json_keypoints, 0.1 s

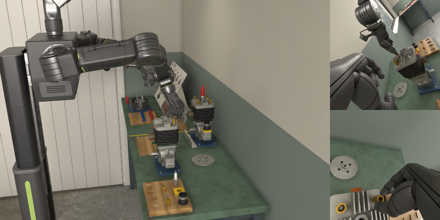R 516 -29 244, -17 17 -97, 69 -68 -24, 6, tips 12 25 105, 13 51 105, 5 38 53, -8 35 47, -19 35 42. L 448 228 313, 12 -29 -95, -35 88 -31, 18, tips 14 -18 90, 14 -60 91, 5 -36 62, -8 -34 55, -18 -32 50. Base. Camera 230 -1392 776, 17 93 -34, 98 -18 -2
{"right": {"points": [536.6, -50.0, 360.9, 507.4, -20.4, 247.6, 525.4, -38.3, 241.3], "thumb": [11.9, 25.4, 104.7], "index": [13.3, 50.7, 105.1], "middle": [5.4, 37.7, 53.1], "ring": [-8.3, 35.3, 47.0], "little": [-18.6, 35.2, 42.3]}, "left": {"points": [433.5, 262.6, 427.3, 440.9, 245.0, 307.3, 454.2, 211.5, 319.1], "thumb": [13.8, -17.9, 90.3], "index": [14.0, -60.4, 91.5], "middle": [5.2, -36.5, 62.1], "ring": [-8.4, -34.1, 55.3], "little": [-18.2, -32.5, 49.8]}, "base": [0.0, 0.0, 0.000]}

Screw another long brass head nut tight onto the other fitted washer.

{"right": {"points": [549.8, -38.4, 363.0, 502.5, -25.3, 252.4, 531.3, -32.8, 243.6], "thumb": [11.9, 21.4, 104.7], "index": [12.3, 54.7, 105.0], "middle": [5.4, 37.7, 55.1], "ring": [-8.3, 35.3, 48.0], "little": [-18.5, 35.2, 43.3]}, "left": {"points": [432.9, 262.3, 427.6, 440.3, 245.0, 307.5, 453.8, 211.1, 319.4], "thumb": [13.8, -17.8, 90.3], "index": [14.1, -60.1, 91.4], "middle": [5.2, -36.5, 61.7], "ring": [-8.4, -34.2, 55.3], "little": [-17.4, -32.7, 50.1]}}
